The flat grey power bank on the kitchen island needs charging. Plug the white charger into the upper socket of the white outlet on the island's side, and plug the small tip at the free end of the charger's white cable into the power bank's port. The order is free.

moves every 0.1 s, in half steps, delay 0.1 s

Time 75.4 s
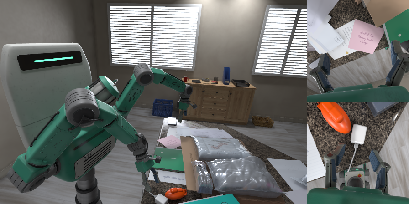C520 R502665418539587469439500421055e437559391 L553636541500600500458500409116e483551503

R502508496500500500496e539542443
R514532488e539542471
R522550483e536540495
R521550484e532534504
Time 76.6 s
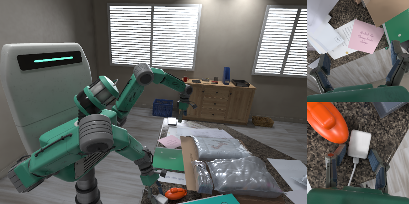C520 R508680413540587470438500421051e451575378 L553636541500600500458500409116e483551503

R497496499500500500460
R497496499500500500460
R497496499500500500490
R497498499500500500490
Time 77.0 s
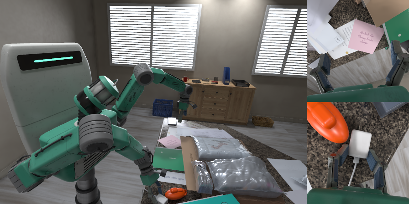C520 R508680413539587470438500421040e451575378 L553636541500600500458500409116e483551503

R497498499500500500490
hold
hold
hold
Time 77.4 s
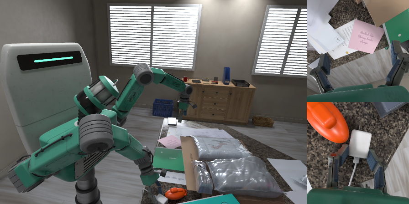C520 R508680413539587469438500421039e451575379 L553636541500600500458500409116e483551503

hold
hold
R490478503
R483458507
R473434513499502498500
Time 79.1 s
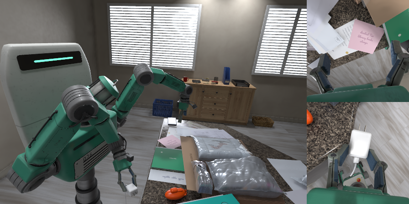C520 R474664413538573443416500445039e434557396 L553637541500600500458500409116e483551503

R497498499
hold
hold
hold
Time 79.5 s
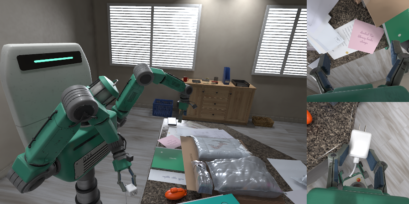C520 R474664413538573443416500445039e434556396 L553636541500600500458500409116e483551503

hold
hold
hold
hold
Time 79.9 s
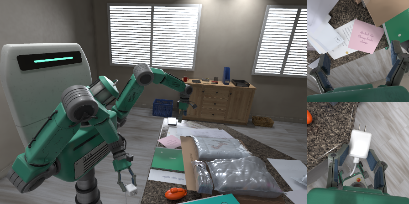C520 R474664413538573443416500445039e434557396 L553636541500600500458500409116e483551503

hold
hold
hold
hold
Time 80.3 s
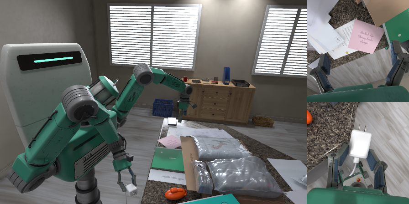C520 R474664413538573443416500445039e434557396 L553636541500600500458500409116e483551503

hold
hold
hold
hold
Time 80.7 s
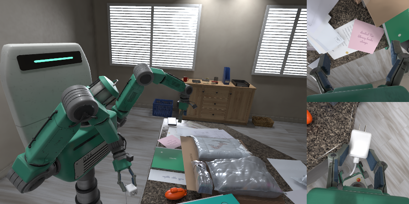C520 R474664413538573443416500445039e434557396 L553636541500600500458500409116e483551503

B500501500
B498505502
B496511504
B494518506
B492524508
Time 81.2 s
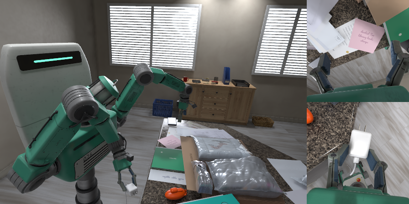C520 R474664414538573444417501445039e434557398 L553636543500600500458500409116e483551506

B489530511
B487536513
B485541514
B484546516
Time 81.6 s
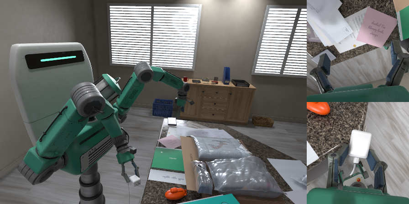C520 R477664427539573444418500443039e437557412 L552636557500600500460500408116e483551521

B482550518
B481555519
B479559521
B477562522
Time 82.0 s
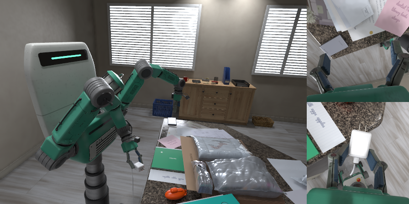C520 R480664455542573447421500438039e441557436 L548636589500600500466500406116e482551547

B476565523
B475568524
B475570525
B474571525
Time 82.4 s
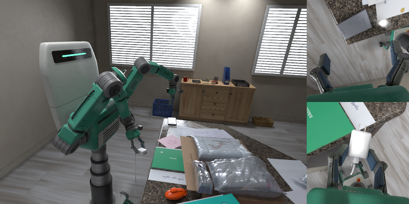C520 R482664489546573449426500433039e445557467 L541636628500600500472500404116e478551580

B474571525
L496496498 B473572526
B474571526
B474571525
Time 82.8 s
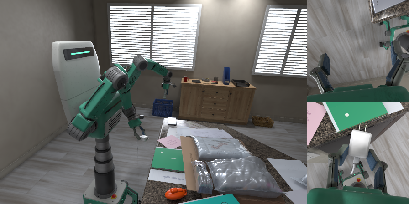C520 R482664526549573453431500428039e447557501 L530637669500600500479500402116e471551617

B475569524
B475567524
B476564523
B478562522
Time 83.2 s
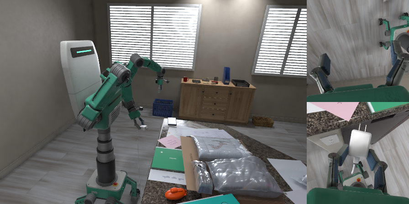C520 R480664563553573456436500423039e446557535 L517637709500600500486500401116e461551652

B479558521
B480554519
B482549517
B485544516
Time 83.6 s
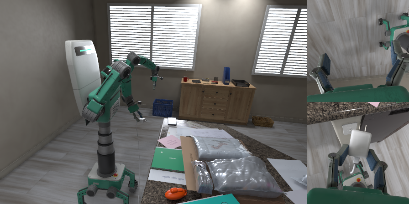C520 R475664593555573460441500419039e443556563 L504637741500600500492500400116e451551680

B486539514
B488534512
B490528510
B493522508
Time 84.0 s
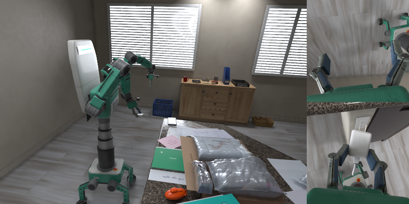C520 R471664614557573462444500417039e440556582 L493637763500600500496500400116e443551700

B495516506
B497509503
hold
hold
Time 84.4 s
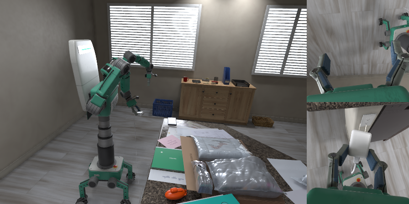C520 R469664622557573463446500416039e439556590 L489637772500600500498500400116e440551708

hold
hold
hold
hold
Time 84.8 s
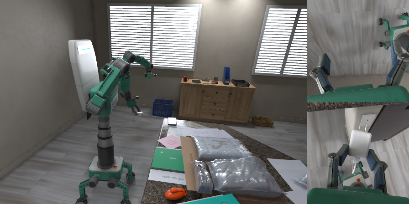C520 R469664621557573463446501416039e439556590 L489636771500600500498500400116e440551708

hold
hold
hold
hold
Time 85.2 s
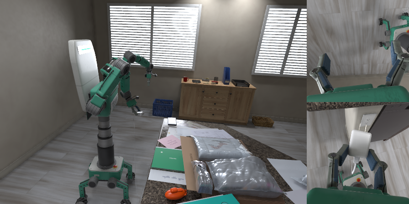C520 R469664622557573463446500416039e439557591 L489637772500600500498500400116e440551709

hold
hold
hold
hold
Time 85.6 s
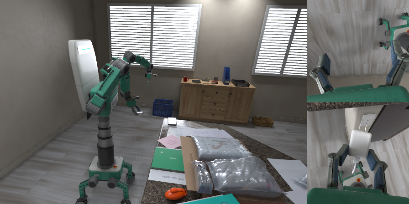C520 R469664622557573463446500416039e439557591 L489636772500600500498500400116e440551708

hold
hold
hold
hold
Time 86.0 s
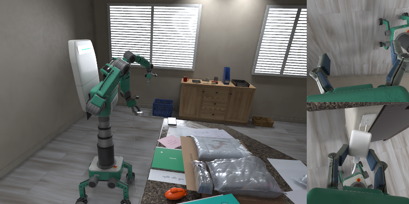C520 R469664622557573463446500416039e439557591 L489636772500600500498500400116e440551708

hold
hold
hold
hold
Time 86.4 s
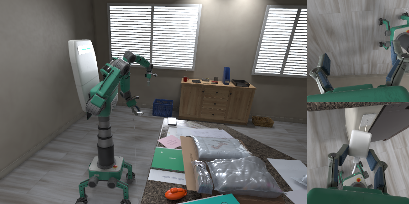C520 R469664622557573463446500416039e439557590 L489636771500600500498500400116e440551708

hold
hold
hold
hold
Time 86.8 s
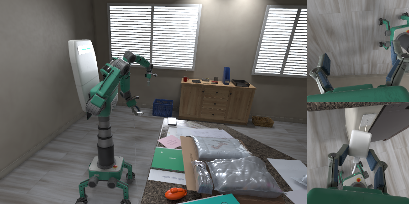C520 R469664622557573463446500416039e439557590 L489636771500600500498500400116e440551708

R503478501501494497500 L496514481500502496500
R509456504500488496500 L494534462499504494500
R514432508499480494500e478474457 L492554442499506489500
R518418508499476491500e474470446 L492566429498508485500
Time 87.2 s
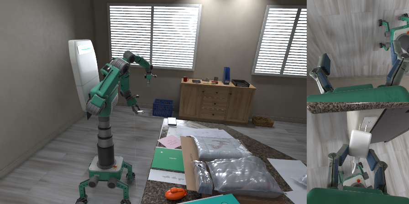C520 R470660623560572466449501414039e437554588 L489640768502600499497499400116e439550707

R522408510499472489500e471470438 L492574422497508483500
R521404513499470489500e488482426 L492576422497508483500
R521402513499470489500e504492419 L492578422497508483500
R525402511499470489500e499494422 L492576422497508483500
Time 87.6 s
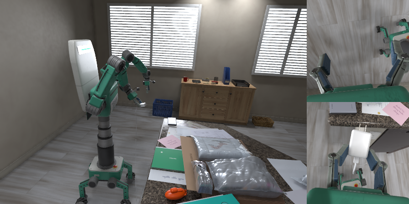C520 R474642625570568478467503406039e432549574 L487656753513599497491499400116e436549705

R526402513498470488500e503500425 L492578422497510483500
R522402515500470488500e511510427 L490578423497510483500
R521404513500472488500e507510432 L491580424497508483500
R521402513500472488500e495506438 L490580425498508485500
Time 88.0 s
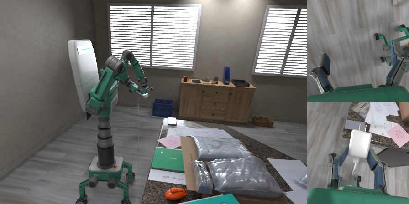C520 R479625628577563491486503401039e433549557 L486671739522597495485499401116e435548717

R520402514500472488500e489504444 L488582426497508486500
R520400514500472488500e488506447 L488582426497508486500
R519402512502472487500e493508451 L489584428497508486500
R518402511502472487500e497510454 L490584430497508486500
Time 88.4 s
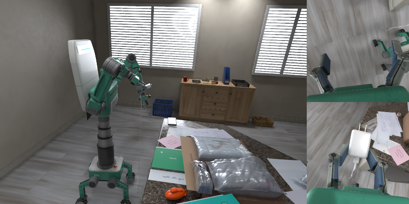C520 R484602632582556510509504401039e431550545 L484691722533594492478499402116e440563748

R515400510504472486500e498512460 L491584432497506486500
R513400511505474485500e502512467 L488586431495506487500
R513400511506474487500e505512472 L486590432495508487500
R513400511506474487500e508512477 L486590435496508489500
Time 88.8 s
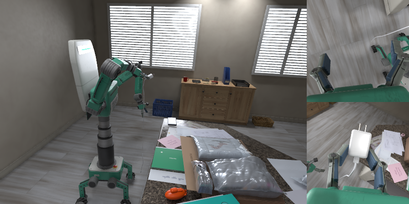C520 R488582635583549527529504404039e430552536 L483709707540591489473500404116e455592763

R511400512506476487500e510512481 L485592437496508489500
R509400511507476484500e512512489 L485594437496508489500
R507398512509476483500e513512490 L483596438495506491500
R507400512510476485500e516512496 L483596438495506491500
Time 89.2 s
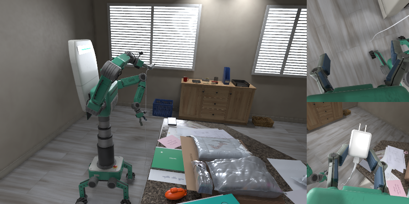C520 R491562638580540544546504411039e431554532 L480728694547587485468500405116e469619758

R505400513510476485500e519510501 L482596441496508493500
R505400513510476485500e521510504 L481596442496508493500
R503398514513478486500e522508510 L481598442496506493500
R502400512513478486500e524508514 L481598442496506493500
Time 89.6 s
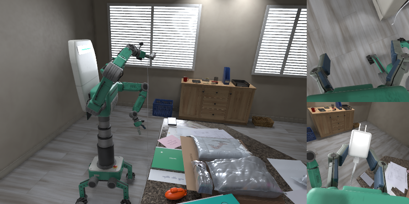C520 R493541641575529560561504421039e434556532 L477748682550584481465500407116e475643747

R502400512512478484500e519504517 L481596442496508493500
R502400512512478484500 L482596444496508493500
R502398512513478486500 L481598442496508493500
R502400512513478486500 L481596442496508493500
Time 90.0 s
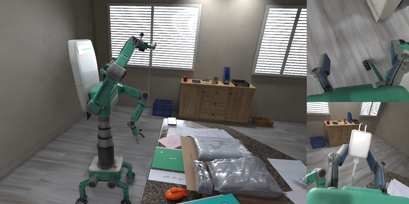C520 R494521644566517573574504432039e438556536 L474769671554581477461500408116e474664734

R504404511513478486500 L482594444496508493500
R501412511513480486500e531508549 L484588447499506494500
R501430509510486490500e526508545 L485570458497506495500
R499450505507490492500 L488548468498504497500
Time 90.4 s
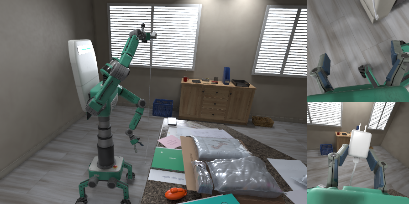C520 R496501647555505583583501445039e443557545 L472788659557578473457500410116e468681721

R498472504 L493524483
hold
R495496499502500499500
L498498501
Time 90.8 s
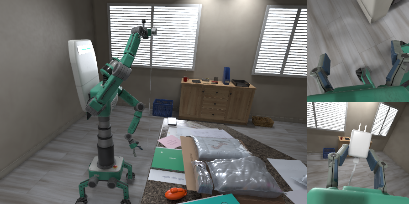C520 R496495648551500586586500449039e445557550 L470795655558576471455500410116e464687716

hold
hold
hold
R496498500
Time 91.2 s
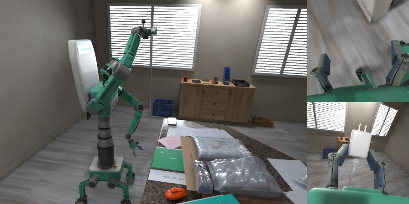C520 R496495648551500586586500449039e445557549 L470795655558577471455500411116e464687716

R494498501 L498496501
hold
R496496500
hold
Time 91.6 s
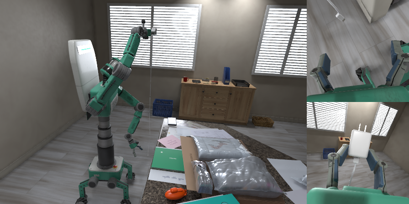C520 R496495648551500586586500449039e445557549 L470795655558577471455500411116e464687716

hold
hold
hold
hold
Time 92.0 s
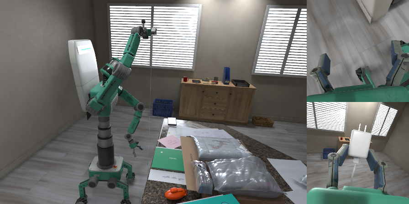C520 R496495648551500586586500449039e445557549 L470795655558577471455500411116e464687716

hold
hold
hold
hold
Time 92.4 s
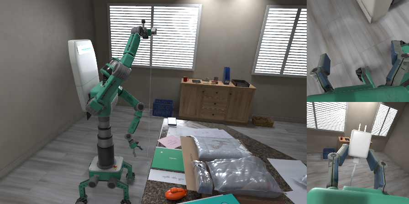C520 R496495648551500586586500449039e445557549 L470795655558577471455500411116e464687716

hold
hold
hold
hold
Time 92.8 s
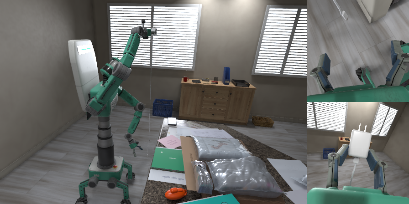C520 R496495648551500586586500449039e445557549 L470795655558577471455500411116e464687716

hold
hold
hold
hold
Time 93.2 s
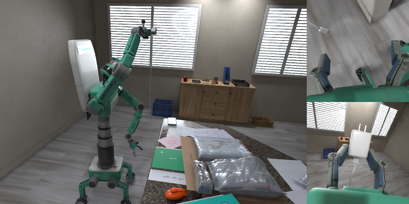C520 R496495648551500586586500449039e445557549 L470795655558577471455500411116e464687716

hold
hold
hold
hold
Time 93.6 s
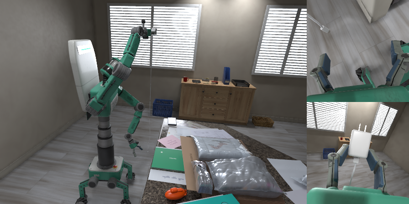C520 R496495648551500586586500449039e445557549 L470795655558577471455500411116e464687716

hold
hold
hold
hold
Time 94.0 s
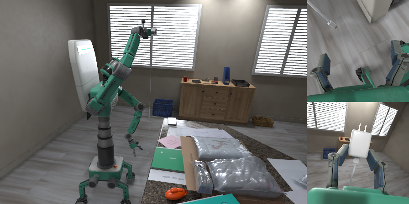C520 R496495648551500586586500449039e445557549 L470795655558577471455500411116e464687716

hold
hold
hold
hold
